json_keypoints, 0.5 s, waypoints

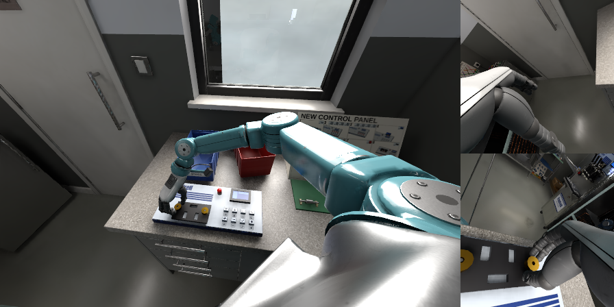R 454 -77 57, 0 0 -100, -20 98 -1, 27, tips 15 26 124, 24 68 125, 7 68 126. L 419 320 352, 0 0 -100, -100 0 0, 96, tips 15 12 123, 21 -106 124, 4 -106 125. Base. Head -37 41. Camera 104 -51 566, 60 -45 -66, -60 -80 0
{"right": {"points": [453.8, -76.2, 177.3, 458.5, -99.8, 57.4, 449.3, -53.8, 57.2], "thumb": [14.8, 26.0, 124.4], "index": [23.6, 67.6, 125.3], "middle": [6.8, 68.1, 125.7]}, "left": {"points": [419.0, 319.7, 471.8, 361.0, 319.7, 351.9, 477.0, 319.8, 351.8], "thumb": [15.2, 12.0, 123.1], "index": [21.2, -105.7, 124.2], "middle": [4.1, -106.2, 125.3]}, "base": [0.0, 0.0, 0.000], "head": [-0.643, 0.719]}

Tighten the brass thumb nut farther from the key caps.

{"right": {"points": [453.5, -76.3, 176.5, 477.3, -81.0, 56.7, 431.5, -71.1, 56.3], "thumb": [15.0, 26.0, 124.4]}, "left": {"points": [419.3, 320.2, 471.8, 361.3, 320.1, 351.8, 477.3, 320.2, 351.7]}}
